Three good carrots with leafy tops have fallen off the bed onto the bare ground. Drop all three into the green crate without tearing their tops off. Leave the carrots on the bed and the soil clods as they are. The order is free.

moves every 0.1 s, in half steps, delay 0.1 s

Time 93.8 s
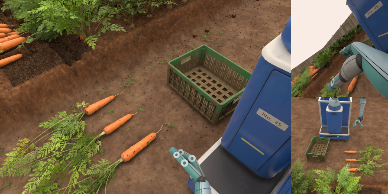C549 R508632299419517557552475582114t518487647i525624648m505625649r485625645l467623622e545526251

hold
R497502505493508504500t500503501i500496501m500496500r500496500l500497501
R489506512483520512500t500507501i500493501m500493500r500493500l500495503
R480510523469536522500t500510501i500490501m500490500r500490500l500493504
R470514532460552531500t500511500i500490500m500489500r500490500l500494503
R464518540453564538500t500511500i500490500m500489500r500489500l501494503
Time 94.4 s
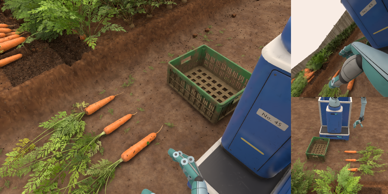C549 R507633301425517564563488577102t518496648i525615650m505616649r485616645l467617626e542525253

R462518545450574543500t500510500i500490500m500489500r500489500l500494502
R458518547452580546500t500511500i500490500m500489500r500489500l500494502
R456518547453584550500t500504500i500500499m500499500r500495500l500494502
R456518547457586549500t501517500i500494500m500496500r500496500l500494501
R456516547461586550500t500499500i500500499l500495501
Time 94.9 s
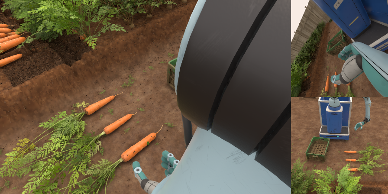C549 R501637311459524588589531533076t518510648i525603649m505603649r485602645l467606630e522515268

R457516549465588551500t500501500i500495500m500495500r500497500
R457516551467590550500t500509499i500493500m500495500l500499500
R456516554472590551500t500500499i500498500m500499500r500499500
R457516555476592549500t500498500
R457516557480592550500i500503500
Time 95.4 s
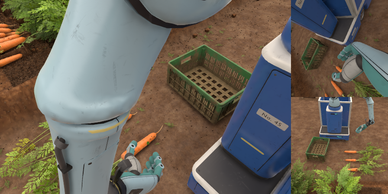C549 R495642321505539592573562470061t518518648i525597649m505598649r485599645l467602630e505504293

R456516560484594551500
R457518564488594550500t500499500
R456518566493594550500
R456520573497594551500
R454522575500594552500
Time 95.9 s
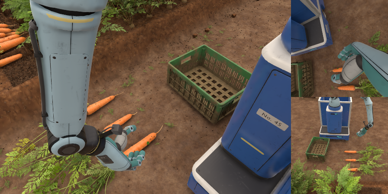C549 R488646332543555572516574434068t518513648i525599649m505599649r485599645l467602630e497495320

R454524581502594552500
R453526586504592553500
R455526590507592555500
R455526591507590556500
R457526591505590557500
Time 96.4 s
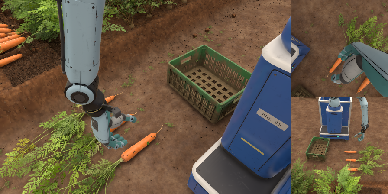C549 R479652347557572539449568448068t518513648i525599649m505599649r485599645l467602630e498489343

R459528590503588556500
R460530588499586557500e508502579
R462532587497586558500e501512577
R466536586491586559500e502528575
R468540585487586560500
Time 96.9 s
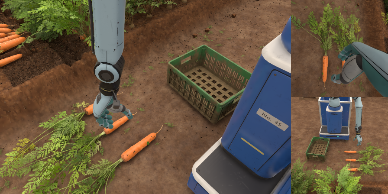C549 R470659363540591508409541494068t518513648i525599649m505599649r485599645l467602630e501488360

R469546583484584562500
R471556580480582565500
R474566579475578568500
R475574575470574572500
R478584572469564575500
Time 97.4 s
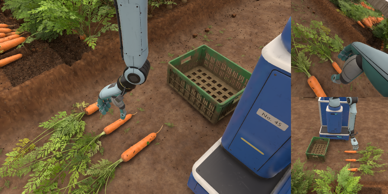C549 R461669379496599484411503546068t518513648i525599649m505599649r485599645l467602630e504501374

R477594568470552572500
R478604563475538567500
R479612559481526560500e559708536
R481614552487516552500e574706523
R485606545491508547500e578692514
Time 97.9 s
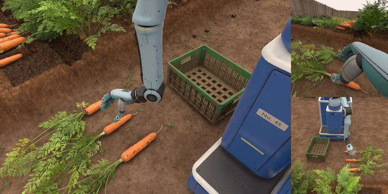C549 R454687393448582475434479572068t518513648i525599649m505599649r485599645l467602630e510536385

R487592533495502539500
R493574523497500532500
R496556514498500526500
R499536504
hold
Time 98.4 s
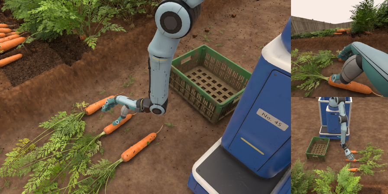C549 R450702399429566473442467574068t518513648i525599649m505599649r485599645l467602630e523568388

hold
hold
hold
R500500500
R501508497t500502500i500497500m500497500r500497500l500498500
R506530494502498499500t500505500i500495500m500495500r500495500l500495500
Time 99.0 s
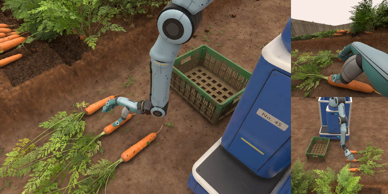C549 R450703399428564474443466574068t518513648i525599649m505599649r485599645l467602630e524572387

R511552488i500495500m500495500r500495500
R513564488t500502500i500499500m500499500l500497500
R510562491t500509499i500495500m500498500
R507552496t500501500i500499500m500499500
R503540497t500505500i500496500m500497500
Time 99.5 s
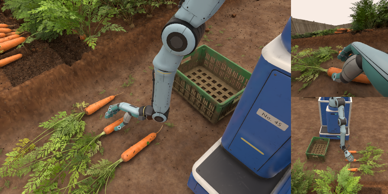C549 R452713397428564473442466574055t518520648i525592649m505594649r485594645l467597630e527581386

R502526499t500497500i500501500m500499500
R500512500i500501500
Rm500501500
R500500500
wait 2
R500500500
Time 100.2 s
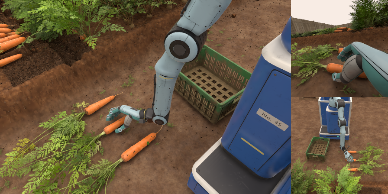C549 R452717397428564473442466574057t518518648i525593649m505593649r485594645l467597630e529587384

R496504501
R494508502498500501500
R492510502
R493510504
R493510504
R493510504
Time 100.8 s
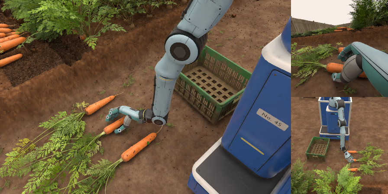C549 R451719398428564473442466574057t518518648i525593649m505593649r485594645l467597630e530589384

R493510504
R493510504
R493510504
R492512502
R500498500
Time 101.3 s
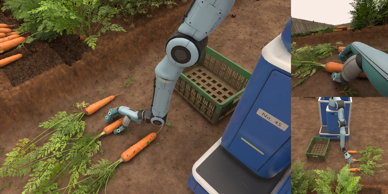C549 R450721399428564473442466574056t519519648i525593649m505593649r485594645l467597630e531591384

Rt497499500
hold
hold
hold
Rt498499501
Rt499501501i500498500m500498500r500498500l500499500
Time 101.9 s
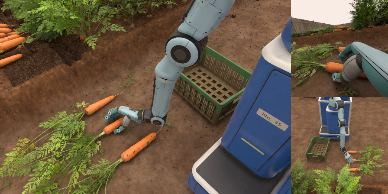C549 R450721398428564473442466574057t518518648i525593649m505593649r485594645l467597630e531591384

Rt500505500i500495500m500495500r500495500l500496500
R499498498t500505500i500495500m500495500r500495500l500496500
Rt500505500i500495500m500495500r500495500l500496500
Rt500499500i500495500m500495500r500495500l500496500
R500498500i500495500m500495500r500495500l500496500
Ri500495500m500495500r500495500l500496500
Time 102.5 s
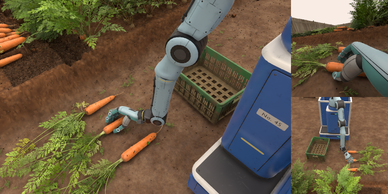C549 R450720398428564473442466574046t518522648i525586649m505586649r485587645l467592630e530591384

Ri500495500m500495500r500495500l500495500
Ri500495500m500495500r500495500l500495500
Ri500495500m500495500r500495500l500495500
Ri500495500m500495500r500495500l500495500
Ri500495500m500495500r500495500l500495500
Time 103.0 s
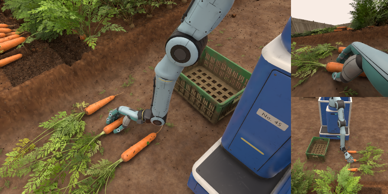C549 R450720398428564473442466574040t518520648i525578649m505579649r485579645l467584630e530591384

Ri500495500m500495500r500495500l500495500
Ri500494500m500499500r500495500l500495500
Rt500507499i500498499m500499499r500494500l500494500
Rt501516498i500495498m500498499l500493500
Rt502525495i500491496m500495498
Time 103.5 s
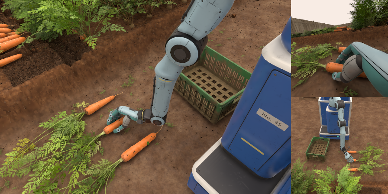C549 R450720398428564473442466574035t518520648i525572650m505574649r485571645l467576630e530591384

Rt502529493i499486495m500492497
Rr500495498
R500496500t502528493i499483494m500489496l500496500
R503472501
R503442501500502500500
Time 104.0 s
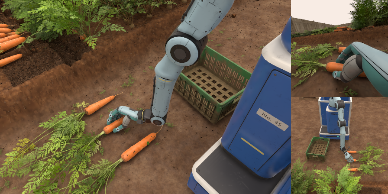C549 R450720398428564473442466574030t518525648i525572649m504574649r485569645l468571630e530590384

R506408506i499484495m501491497
R513384508500504500500
R528370514497506499500
R542366520496510499500
R560370530495512497500
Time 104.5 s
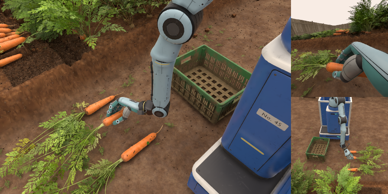C549 R453701400428564475444467576030t518524648i525571649m505573649r485568644l468569630e525572388

R574380536493516498500
R587392544492518496500
R600406551491520497500
R610422556490524495500
R617436558490526495500
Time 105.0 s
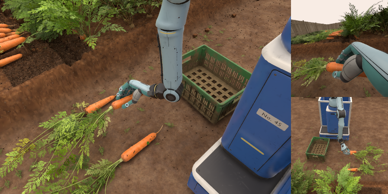C549 R469679408427565480452472583030t518524648i525571649m505573649r485568644l468569630e525547396

R623448560490526495500t501530492
R626456561489526497500
R628466563489528497500
R629472565489528497500
R629478565489530497500
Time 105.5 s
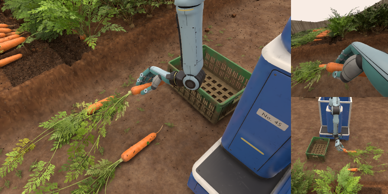C549 R493670420426567489467479592030t518524648i525571649m505573649r485568644l468569630e536534409

R632482566487530498500
R631486564487530498500
R632488566487528498500
R631490564487528498500
R631492564487528498500
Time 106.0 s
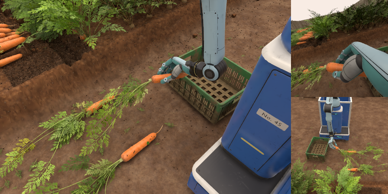C549 R519667434426567498486488598030t518524648i525571649m505573649r485568644l468569630e555529423

R632494566489530497500
R632496566489530499500
R631496564487530500500
R631498564487528500500
R628498563487528500500
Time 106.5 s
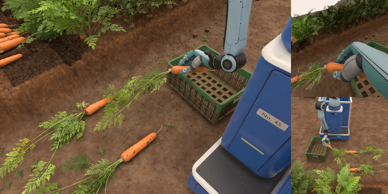C549 R545666447427568506505497600030t518524648i525571649m505573649r485568644l468569630e580526434

R626498561488528502500
R617498558490526501500
R606498553490524501500
R591500545492520500500
R576500537494518500500
